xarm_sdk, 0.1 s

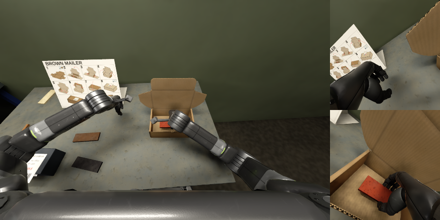R 406 -40 44, -1 0 -100, 100 0 -1, 45, tips 14 17 124, 21 77 126, 4 77 125, -13 77 122, -27 74 109. L 449 253 111, -1 0 -100, -97 -23 0, 29, tips 15 -25 124, 21 -69 126, 4 -69 125, -12 -69 122, -27 -72 110. Base. Head 0 52. Camera 79 1 617, 59 0 -80, 0 -100 0
right.set_servo_cartesian([405.7, -39.9, 43.9, -179.6, 0.2, 89.9])
right.set_gripper_position(396)
right.move_thumb(14.2, 17.2, 124.4)
right.move_index(21.3, 76.6, 125.5)
right.move_middle(4.4, 77.3, 125.3)
right.move_ring(-12.7, 77.2, 121.9)
right.move_little(-27.5, 73.9, 108.9)
left.set_servo_cartesian([449.3, 253.0, 111.2, 179.8, 0.3, -76.9])
left.set_gripper_position(261)
left.move_thumb(14.6, -24.8, 124.1)
left.move_index(20.9, -69.3, 125.9)
left.move_middle(4.2, -69.1, 124.9)
left.move_ring(-12.3, -69.0, 121.6)
left.move_little(-27.3, -71.8, 109.5)
base.move(0.0, 0.0, 0.0)
head.move(0.0, 52.0)

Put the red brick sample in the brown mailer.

right.set_servo_cartesian([405.2, -39.1, 20.1, -179.8, 0.0, 90.1])
right.set_gripper_position(262)
right.move_thumb(14.9, 40.4, 119.3)
right.move_index(20.7, 62.7, 122.6)
right.move_middle(3.9, 70.4, 123.2)
right.move_ring(-12.7, 72.7, 121.4)
right.move_little(-27.5, 73.7, 108.9)
left.set_servo_cartesian([449.3, 253.3, 111.1, 179.8, 0.3, -76.9])
left.set_gripper_position(262)
left.move_thumb(14.7, -24.0, 124.5)
left.move_index(21.0, -69.8, 125.2)
head.move(-0.1, 51.9)
